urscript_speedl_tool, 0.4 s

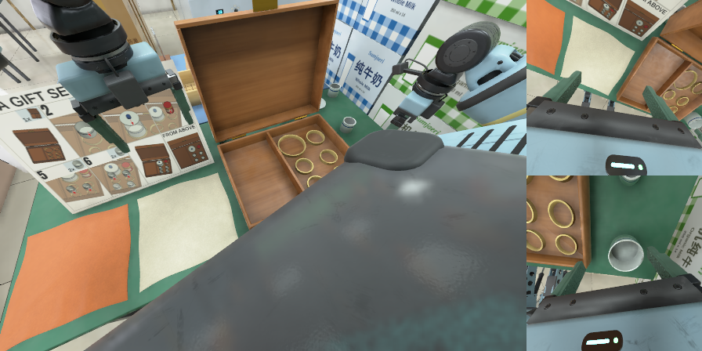R 368 361 376, -5 100 1, 73 3 68, 110. L -196 231 242, 0 100 0, 80 0 60, 110. Base. Head -36 58. Camera 489, 0 85 53, 100 0 0

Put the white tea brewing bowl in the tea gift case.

speedl(in_tool([-0.056, 0.035, -0.008, -0.07, -0.06, 0.11]), a=5) # right
rq_move(0) # right
speedl(in_tool([0.000, 0.000, 0.000, 0.00, 0.00, 0.00]), a=5) # left
rq_move(0) # left
set_base([0.000, 0.000, 0.000])
set_head([0.00, 0.00])
